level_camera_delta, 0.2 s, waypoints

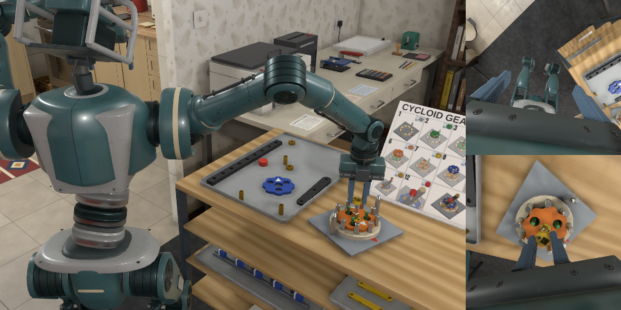R 326 683 1019, 0 100 -1, 98 0 -18, 25. L -375 408 1346, 0 100 0, 100 0 -2, 110. Base. Camera 780, -1 47 88, 100 1 0

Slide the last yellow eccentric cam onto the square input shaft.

R500534500500499500475 L500500500 B500500500
